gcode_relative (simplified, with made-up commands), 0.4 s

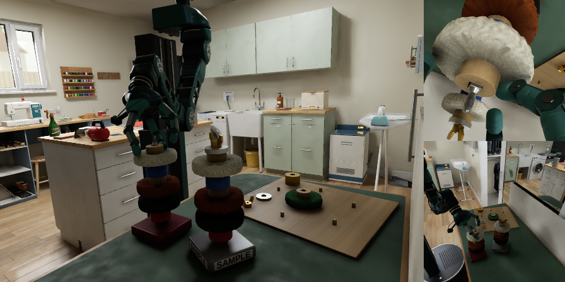R 219 -531 230, 52 -17 -84, 35 94 3, 57, tips 0 -73 153, 9 5 152, -24 14 152. Base. Camera 585 -1089 352, -38 91 -18, 93 38 -5

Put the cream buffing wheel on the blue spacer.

G91 G1 X6.3 Y8.7 Z32.5 A0.3 B0.8 C1.6 S63.2
M100 (thumb) 0.0 22.0 0.2
M100 (index) 17.0 10.3 -10.8
M100 (middle) -1.7 1.2 -8.4
